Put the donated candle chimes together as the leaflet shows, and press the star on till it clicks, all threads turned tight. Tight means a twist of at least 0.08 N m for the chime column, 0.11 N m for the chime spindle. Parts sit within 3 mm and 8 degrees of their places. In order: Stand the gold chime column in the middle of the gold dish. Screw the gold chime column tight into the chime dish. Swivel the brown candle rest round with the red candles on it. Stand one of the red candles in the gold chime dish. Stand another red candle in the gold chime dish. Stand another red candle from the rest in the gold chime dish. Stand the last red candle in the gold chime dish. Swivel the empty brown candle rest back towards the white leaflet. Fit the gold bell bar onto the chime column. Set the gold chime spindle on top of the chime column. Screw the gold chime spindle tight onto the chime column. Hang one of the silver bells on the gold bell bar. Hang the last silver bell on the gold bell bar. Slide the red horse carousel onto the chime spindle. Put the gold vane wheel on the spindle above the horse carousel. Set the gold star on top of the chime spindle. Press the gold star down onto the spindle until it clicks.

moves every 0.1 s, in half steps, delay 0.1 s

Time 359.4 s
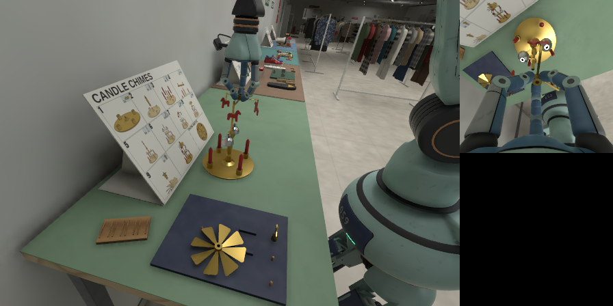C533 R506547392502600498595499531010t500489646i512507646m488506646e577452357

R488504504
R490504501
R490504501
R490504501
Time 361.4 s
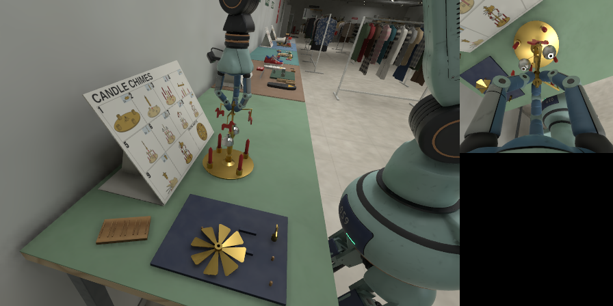C533 R503556393503600498595497531010t500489646i512507646m488507646e571455360

R500510500
R500510500
R500510500
R500510500
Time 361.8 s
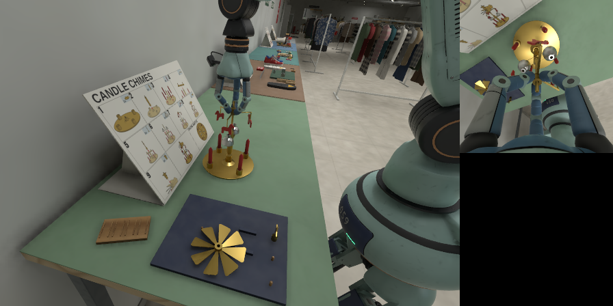C533 R503558393503600498595497531010t500489646i512507646m488507646e570456360

R500508500
R500500500
hold
hold
R500500500
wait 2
Rt499507497i489495494m515493492
Rt499495503i499501501m504499499
Rt500470508i520512506m479513507
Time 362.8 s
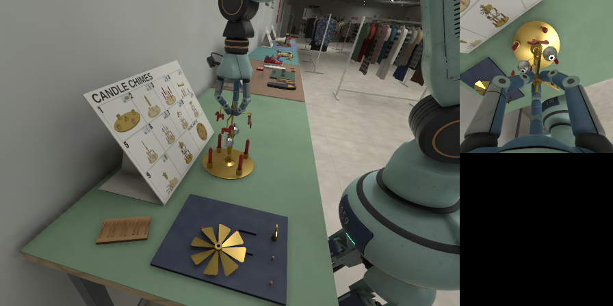C533 R503558393503600498595498531010t500488646i512507646m488507646e570456360

Rt500448505i539522506m463522506
Rt500440498i546526502m444532499
Rt500462495i543524495m460523495
Rt500479495m474515494
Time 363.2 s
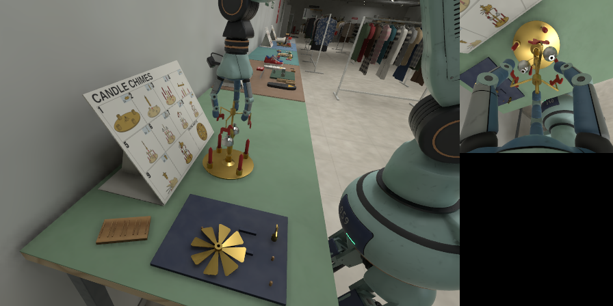C533 R503558393503600498595497531110t500432651i550530652m446531652e570456360

Rt500491497m489506496
Rt500494498
Rt500496499
hold
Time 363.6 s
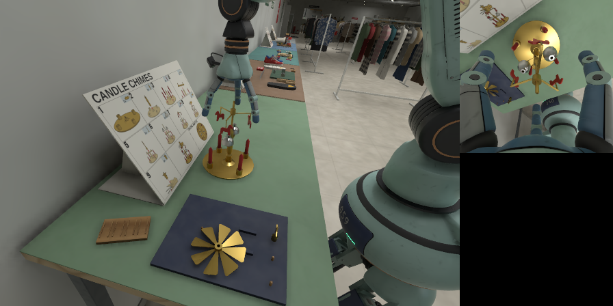C533 R503558393503600498595498531142t500419647i570541647m430541647e570456360

R500490500t500513500i491494500m510494500
R500470500
R494456487500494500500i491495499m509495499
R483450462500486500500t500507499i492495499m508495499
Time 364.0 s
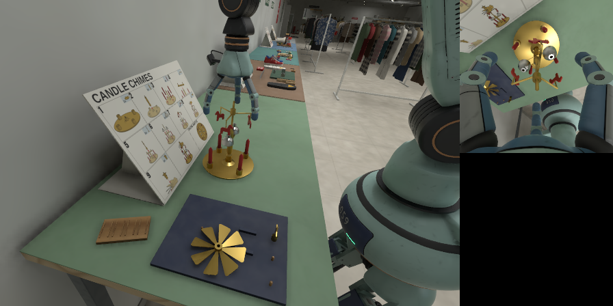C533 R503556393503600498595498531129t500428647i563536647m437536647e571455360

R470464431500476502500t500506500i491495500m509495500
R464488404502468502500t500506500i490494500m510494500
R466510388502464500500t500506500i490494500m511494500
R475524382500464500500t500507500i490494500m510494500
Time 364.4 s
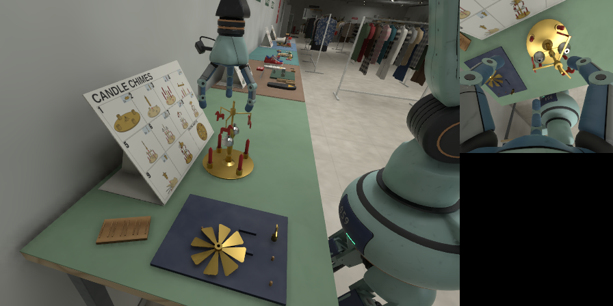C533 R498548379503600500588498547108t500436647i553531647m447530647e572454355

R488536383498464502500t500507500i490494500m510494500
R498544385498466502500t500508500i490494498m510494497
R504550386496466503500t500508500i490494494m510494494
R509556388496466503500t500509500i490494490m510494490
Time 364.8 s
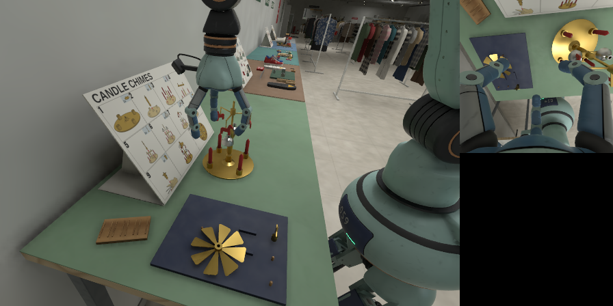C533 R494555354502600501573498568084t500444647i541523646m460523646e570455348

R513564391498468502500t500508500i489494488m511494489
R514568399498468500500t500512494i490494491m510494492
R517574403498468500500t500512490i490495495m509495495
R518582409498470502500t500512488i491495498m508495498
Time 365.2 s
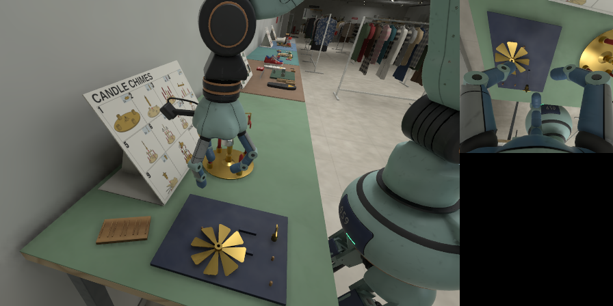C533 R497571328501600501551499586051t500458644i526515633m474515634e564458339

R516582427496476503500t500512491i495498500
R511580450496484501500t500509495i496498500m504498500
R506568473498492500500t500507498i496498500m504498500
R502554488t500505499i497498500
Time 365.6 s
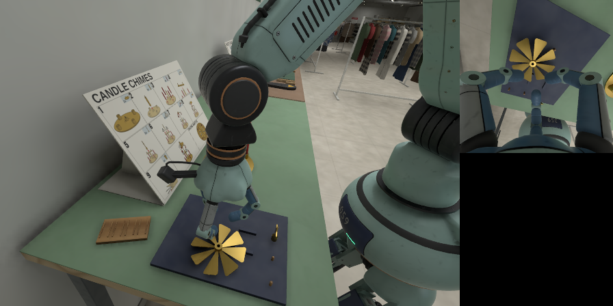C533 R499588314501600500537500593032t500472633i519511633m481511632e556464333

R500532498t500505500
R500514502t500506500
Rt500503499i498499499m502499499
Rt500503500i500499500m500500501
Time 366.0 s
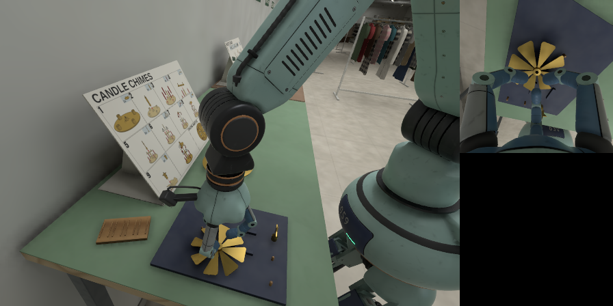C533 R499593314500600500536500593024t500478633i517510632m483509632e553466332

R500500500500498500500t500501499i497498499m503498499
Rt500499500i500500501m499500500
R500500500500500500500t500501500
hold
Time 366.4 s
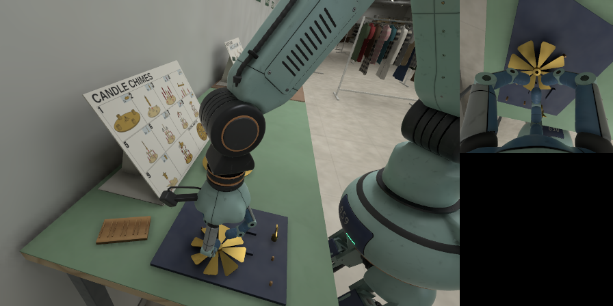C533 R500593314500600500536500593021t500480632i516509633m484509632e553466332

Ri501501500
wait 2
R500516500
R500530500
R498534500
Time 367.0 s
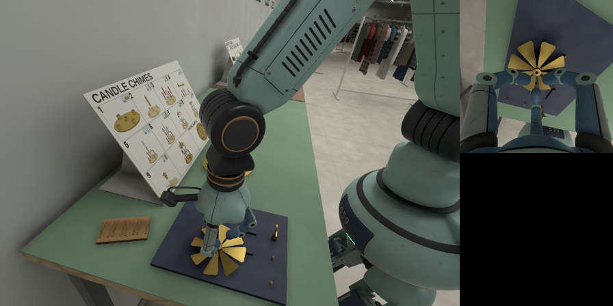C533 R500595314500600500536500593022t500481632i516510633m483509632e553467332

R498528500500502500500
R500518500
hold
hold
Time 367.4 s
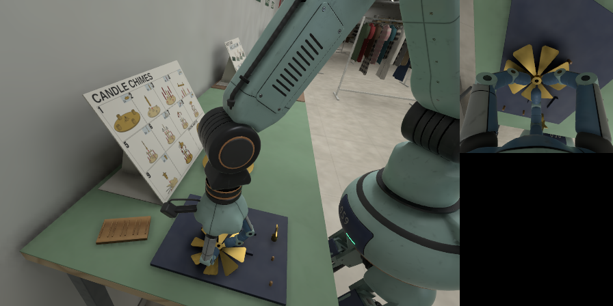C533 R499600314500600500537500593022t500481632i516510633m483509632e549470331

hold
R500502500
R500504500
R500506500
R500508500
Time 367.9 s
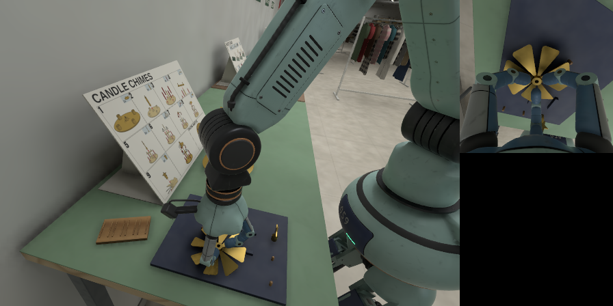C533 R499601314500600500537500593022t500481632i516510633m483509632e549470331

R500508500
R500508500
R500500500
Rm500501501
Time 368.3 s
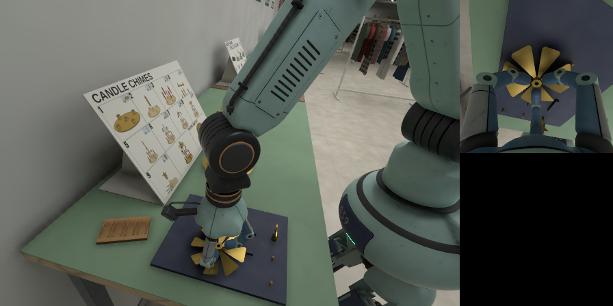C533 R499602314500600500537500593021t500481632i516510632m484509632e548471331

hold
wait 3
Rt500503500i497498500m503498500
Rt500505500i496497500m504498500
Rm504497500
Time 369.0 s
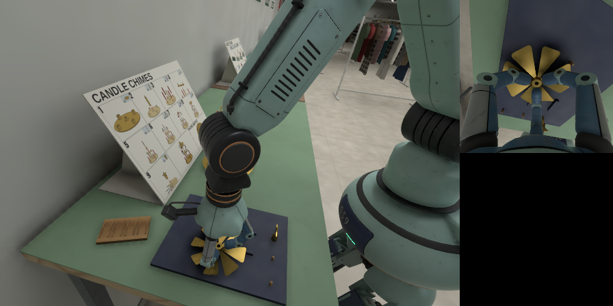C533 R499602314500600500537500593017t500484632i514508633m486509632e548471331

Rt500504500i496497500m504497500
Rt500501500i500500501m504497500
Rt500499500i499500500m501500500
Rt500503498i494497496m505497496
Rt500508494i488493490m510494491
R500502500m511494491
